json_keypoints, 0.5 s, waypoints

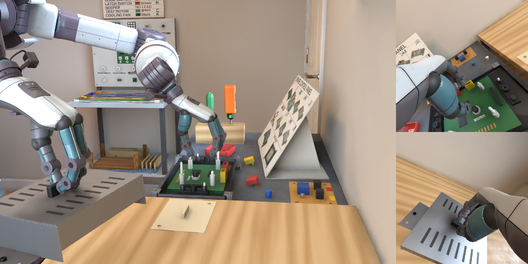R 580 -578 203, 7 -1 -100, 94 -34 7, 4, tips 21 48 153, 33 72 154, 9 73 154. L 710 21 72, 7 0 -100, -100 -1 -7, 44, tips 21 -26 153, 33 -90 154, 9 -91 154. Base. Camera 910 -1204 448, -16 95 -25, 99 16 -2
{"right": {"points": [572.0, -577.6, 322.7, 569.0, -574.4, 202.2, 591.3, -582.5, 203.8], "thumb": [21.4, 48.0, 153.1], "index": [33.2, 71.8, 153.8], "middle": [8.7, 72.7, 153.6]}, "left": {"points": [701.8, 20.8, 192.0, 677.6, 20.2, 70.1, 741.9, 21.0, 74.4], "thumb": [21.2, -25.6, 153.0], "index": [33.3, -90.4, 154.3], "middle": [9.3, -90.5, 154.2]}, "base": [0.0, 0.0, 0.000]}

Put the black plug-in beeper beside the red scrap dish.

{"right": {"points": [572.3, -577.2, 323.2, 571.0, -574.8, 202.8, 589.7, -581.7, 204.2], "thumb": [25.5, 77.0, 141.0], "index": [30.5, 55.7, 146.9], "middle": [7.9, 60.9, 148.6]}, "left": {"points": [683.8, 21.2, 169.9, 658.0, 21.1, 48.4, 722.3, 21.8, 51.8], "thumb": [21.2, -25.7, 153.0], "index": [33.3, -90.8, 154.4]}}
